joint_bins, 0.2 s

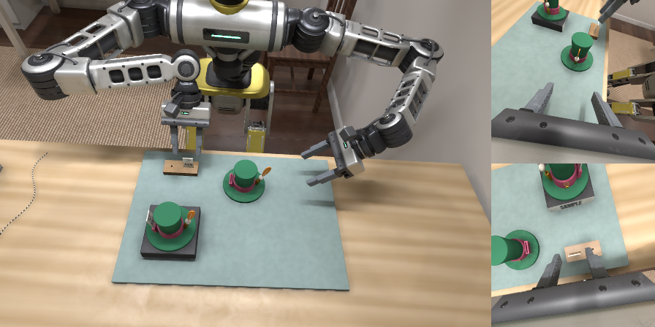R joints 89 31 -84 134 -111 99 98, 357 -76 940, 42 0 -91, 3 -100 1, 46. L joints 71 81 -74 112 -51 62 -66, 386 232 941, 8 -74 -67, -100 -10 -1, 73. Torso joints 355. Base. Camera 845 50 1567, -59 3 -81, -4 100 7

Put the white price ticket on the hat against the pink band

128 128 128 128 128 128 128 106 128 128 128 128 128 128 128 168 128 128 128 128
